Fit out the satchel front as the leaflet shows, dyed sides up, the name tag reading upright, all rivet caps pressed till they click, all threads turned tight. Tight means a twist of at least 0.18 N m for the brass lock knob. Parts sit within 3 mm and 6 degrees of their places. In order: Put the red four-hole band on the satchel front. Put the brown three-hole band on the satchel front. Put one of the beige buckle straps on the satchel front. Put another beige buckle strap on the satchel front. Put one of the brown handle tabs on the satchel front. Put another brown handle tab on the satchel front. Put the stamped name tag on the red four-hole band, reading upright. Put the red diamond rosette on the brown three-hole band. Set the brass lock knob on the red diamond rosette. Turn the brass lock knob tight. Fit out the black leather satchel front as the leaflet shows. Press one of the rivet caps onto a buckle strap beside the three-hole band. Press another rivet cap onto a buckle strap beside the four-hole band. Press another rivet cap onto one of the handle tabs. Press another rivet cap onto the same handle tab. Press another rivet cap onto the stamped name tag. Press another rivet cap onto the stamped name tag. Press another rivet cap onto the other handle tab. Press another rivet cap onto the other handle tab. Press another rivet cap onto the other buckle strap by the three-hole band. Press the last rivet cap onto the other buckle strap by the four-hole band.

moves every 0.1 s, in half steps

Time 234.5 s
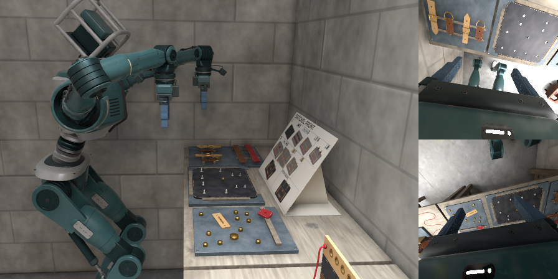C515 R463563534501600500493501600110e425520472 L492566622500600500507500400110e449521682

hold
B501499500
B504495500
B508489500
B512483500
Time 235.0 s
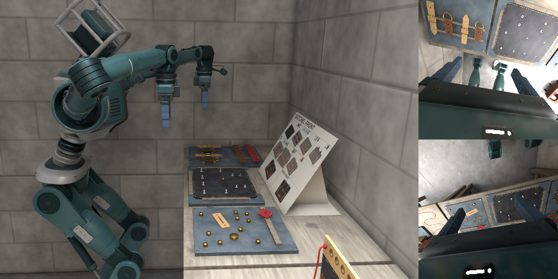C515 R465563533501600499493501600110e427520470 L494565620500600500506500400110e450521680

B515478500
B518474501
B521470501
B524467501
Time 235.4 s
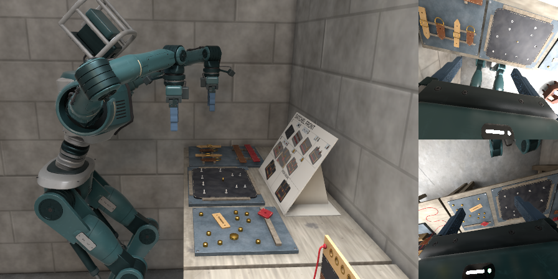C515 R473563523501600499493501600110e435520459 L502565610500600500507500400110e458521670

B525465500
B526464500
B527463501
B527463501
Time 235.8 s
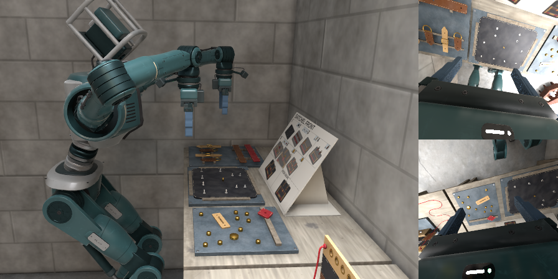C515 R485563508501600500493501600110e447520445 L514565596500600500507500400110e470521656

B526464501
B524467500
B522469500
B520472500
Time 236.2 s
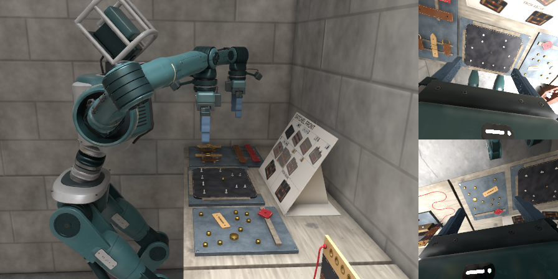C515 R496563496501600500492500600110e459520431 L525566584500600500507500400110e482521642

B517476501
B513481501
B510486500
B506492500
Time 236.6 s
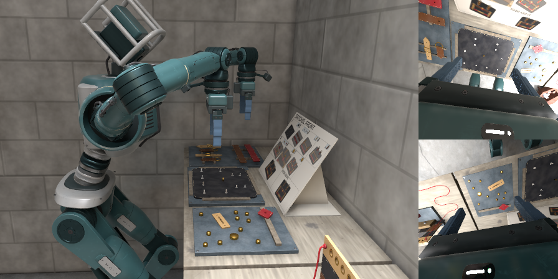C515 R504563487501600500492500600110e466520423 L532566575500600500507500400110e489521634

hold
hold
hold
hold
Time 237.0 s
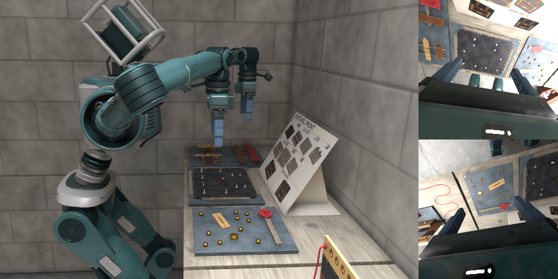C515 R504563486501600500492501600110e467520423 L533565574500600500507500400110e489521633

L501502502500502500460
L503510518500508500460
L508522539500518500460
L514540566500532500460
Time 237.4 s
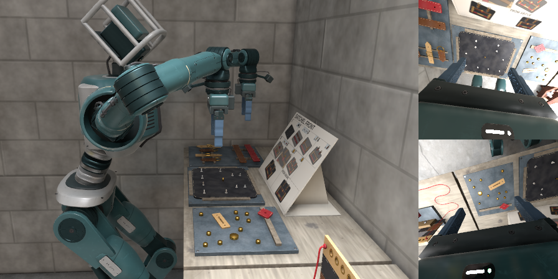C515 R505563486501600500492500600110e467520423 L534568577500600500501500400090e488523636

L519552587500542500460
L521560600500548500466e472540561
L522560604500552500500e470536555
L521562607500552500500e468536552
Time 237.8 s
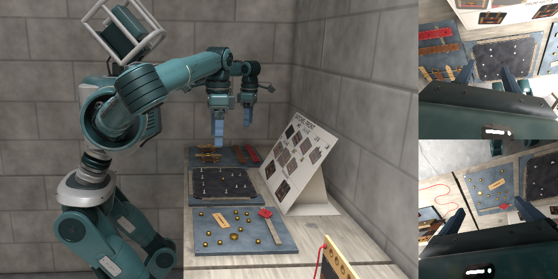C515 R505563486501600500492500600110e467520423 L538580598500600500467500406054e483532648

L521562607500552500500
L521564607502552499500
L523564606502554499500
L523562606500552500500
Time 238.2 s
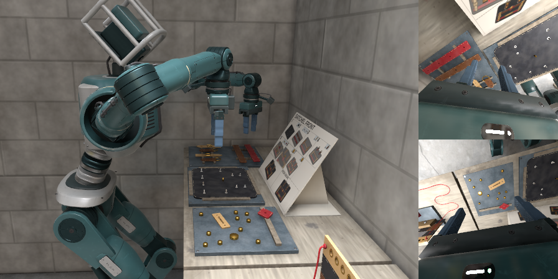C515 R505563486501600500492500600110e467520423 L542592618500600500437500422047e477540657

L522562604499552498500
L520562606500552497500e483522517
L521562607502554499500
L523562606502554499500
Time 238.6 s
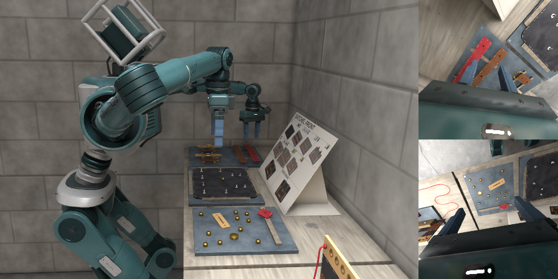C515 R505563486501600500492500600110e467520423 L547607644500600500410500456047e474546660

L522562602502552499500
L520554591500546497500
L517544573500538497500
L512532545502524499500
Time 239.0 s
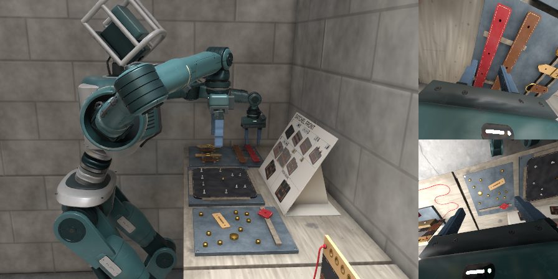C515 R505563486501600500492501600110e467520423 L551619663500600500401500488047e477553658

L507522520500512500500
L503514505
L501508502
hold
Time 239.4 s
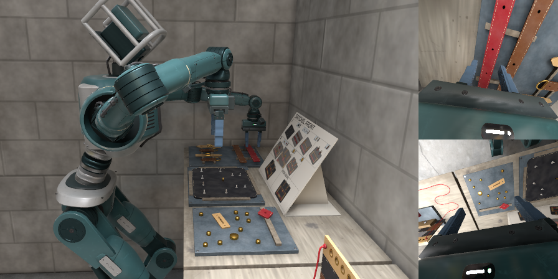C515 R505563486501600500492501600110e467520423 L552622666500600500400500493047e478555657

L502500499
hold
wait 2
L497518502
L493534505
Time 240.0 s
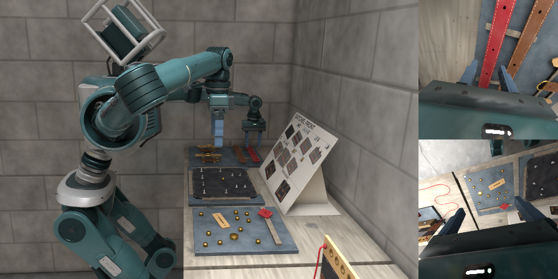C515 R505563486501600500492500600110e467520423 L552624666500600500400500493047e478555657

L495538503
L498530501
L500518500
hold
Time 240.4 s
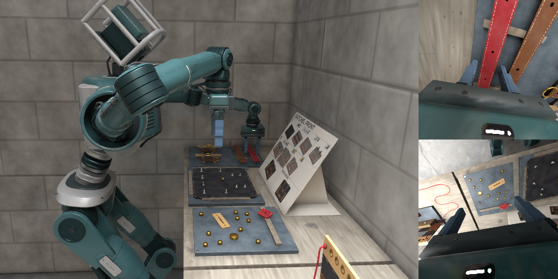C515 R505563486501600500492501600110e467520423 L551630667500600500400500493047e478559656

hold
hold
L500500500500500500474
L500500500
hold
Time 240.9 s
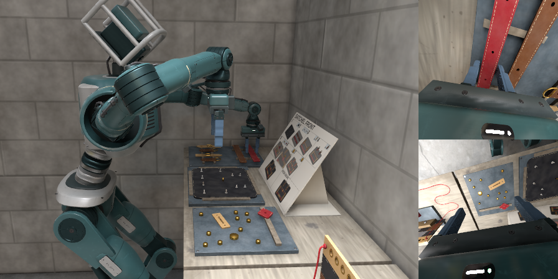C515 R505563486501600500492501600110e467520423 L551630667500600500400500493033e478559656

hold
hold
hold
L499488498
L499470498e497480507
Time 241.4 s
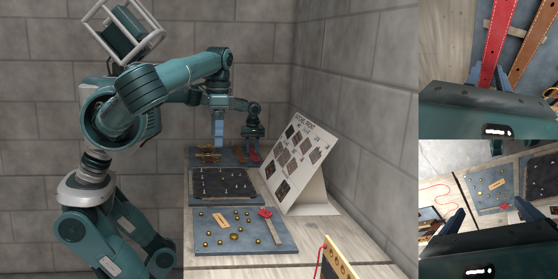C515 R505563486501600500492501600110e467520423 L551629666500600500400500493031e478558656

L490458482e481470518
L470460453e462468534
L452470424
L440486408
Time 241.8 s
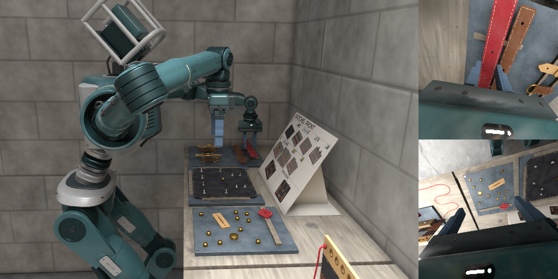C515 R505563486501600500492501600110e467520423 L545621657500600500400500493031e472552662

L436498398
L437502395
L435500394501500502500
L434500395
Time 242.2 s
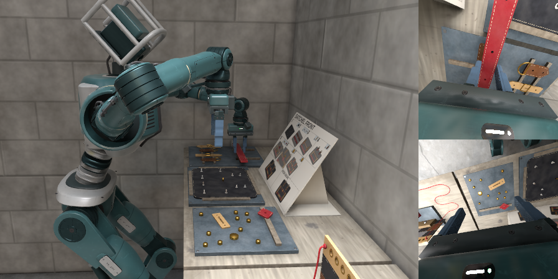C515 R505563486501600500492501600110e467520423 L532621636500600500400500493031e465551667

L435502397e503494500
L438502397
L437500395
L437500395
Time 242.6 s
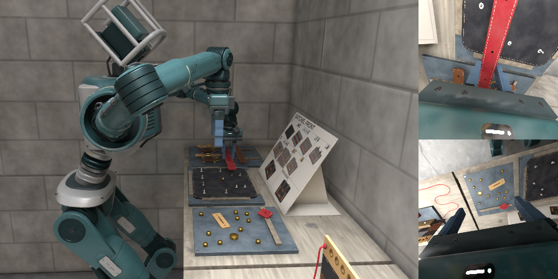C515 R505563486501600500492501600110e467520423 L518621614500600501400500493031e466551666

L437502395
L437502395e544500469
L437502395
L437500395
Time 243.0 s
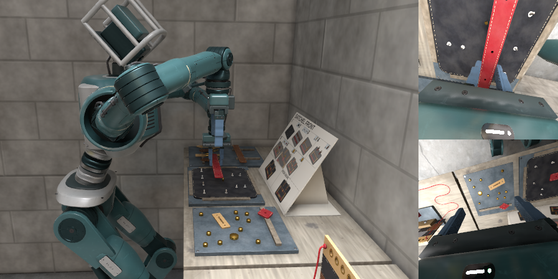C515 R505563486501600499492501600110e467520423 L504621591500600500400500493031e476551659

L443506408
L454514424
L470520450
L486520476
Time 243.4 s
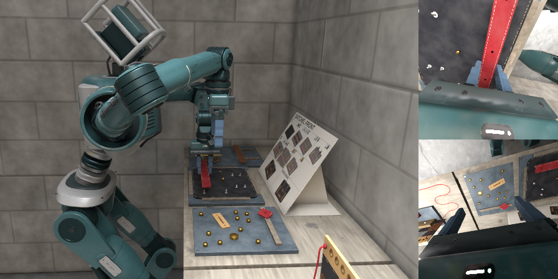C515 R505563486501600499492501600110e467520423 L495624575500600500400500493031e486555649

L494516492
L499510498
L500506500
hold
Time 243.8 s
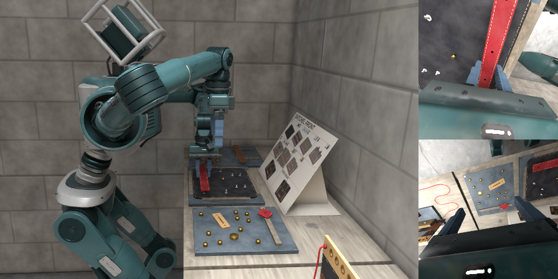C515 R505563486501600500492501600110e467520423 L494626574500600500400500493031e486556648

hold
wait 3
L499502498
L496504498
L497508500
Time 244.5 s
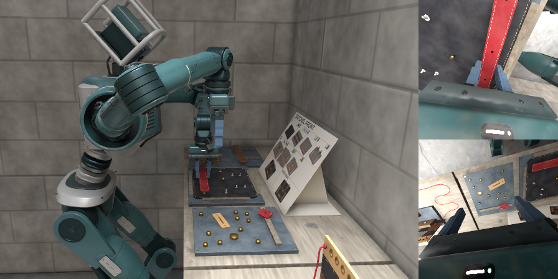C515 R505563486501600500492501600110e467520423 L493627574500600500400500493031e486557647

L500508500
L500510500
L500514500
L500516500
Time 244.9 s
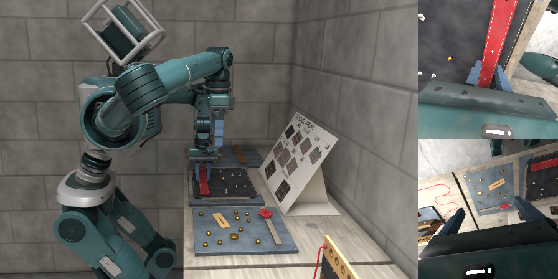C515 R505563486501600500492501600110e467520423 L493629574500600500400500493031e486558647

L500514500
hold
L500502500
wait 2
L500500500502500499513
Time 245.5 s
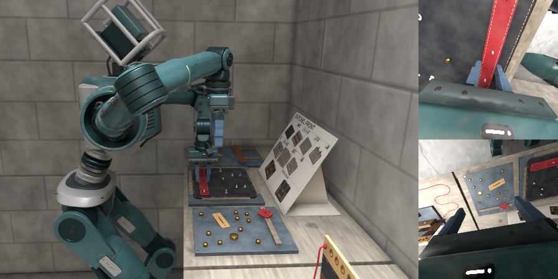C515 R505563486501600500492501600110e467520423 L493631574500600500400500493031e486559647

hold
hold
hold
hold
hold
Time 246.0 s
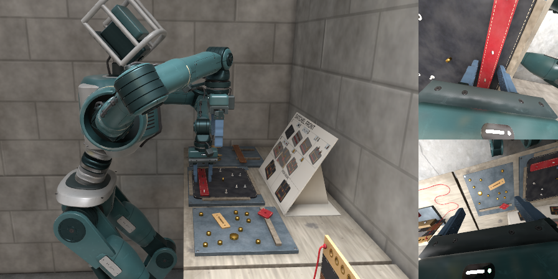C515 R505563486501600500492501600110e467520423 L493631574500600500400500493044e487559647

L500480500e501484502
L502460506e497470510
L516452533
L530458564498500501504
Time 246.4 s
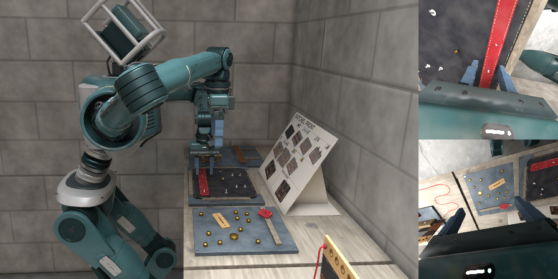C515 R505563486501600500492500600110e467520423 L495623578501600500400501493044e485554650

L543474589
L551490604
L554500611
L555500613
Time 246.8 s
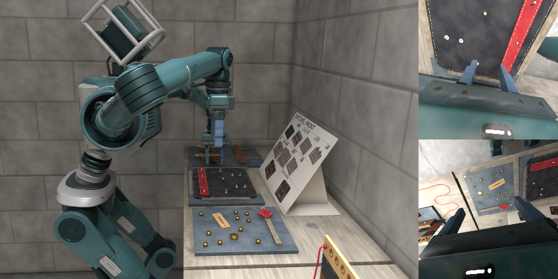C515 R505563486501600500492500600110e467520423 L506621601500600499400500493048e470552663

L552500613e446490535
L554500611
L554500611
L552500610
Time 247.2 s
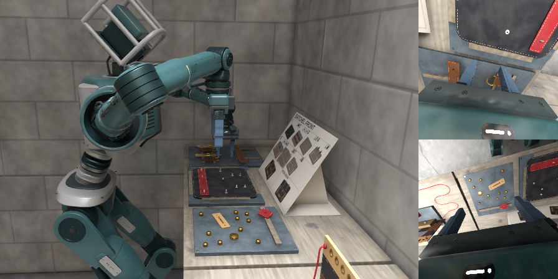C515 R505563486501600500492500600110e467520423 L518621625500600499400500493048e460551670

L552500610
L552500610
L552500610
L551500608e514498495
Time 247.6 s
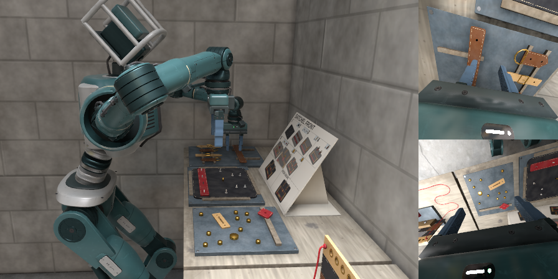C515 R505563486501600500492500600110e467520423 L527621645499600500400499493048e458551671

L545502593e520496491
L537504574
L524510544
L512514521
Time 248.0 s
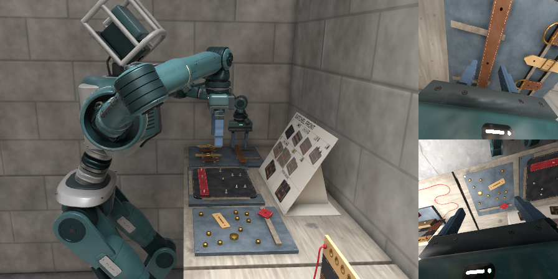C515 R505563486501600500492501600110e467520423 L535623662499600500400499493048e462551669

L505512507
L501508502
hold
hold
hold
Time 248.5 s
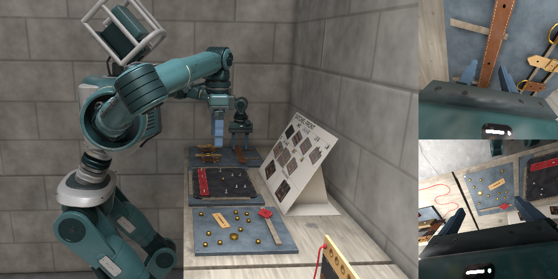C515 R505563486501600500492501600110e467520423 L536624662500600500400500493048e463552668

hold
hold
L500514503
L496526505
L496530505
